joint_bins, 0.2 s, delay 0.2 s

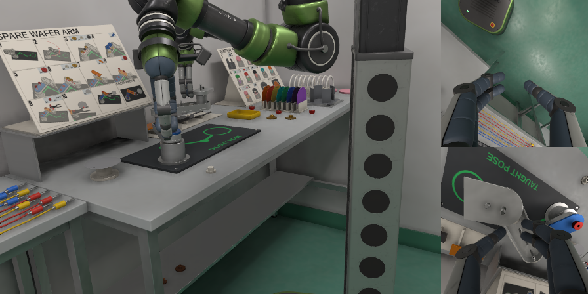R joints -17 -1 110 -38 -107 -99, 443 -167 174, -2 6 -100, -24 97 7, 24, tips 0 -23 146, 12 19 147, -12 18 147. L joints 40 -14 131 -38 -100 -121, 262 460 229, 0 -1 -100, -37 93 -1, 31, tips 0 25 145, 12 -24 146, -12 -24 146. Torso joints 816. Base. Camera -12 1098 403, 26 -92 -30, -97 -25 -6

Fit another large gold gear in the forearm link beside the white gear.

147 123 139 127 131 117 39 128 128 128 128 128 128 128 128 128 128 128 128 128 128 128 63 128 128 128 128 128 128 128 128 128 128 128 128 128
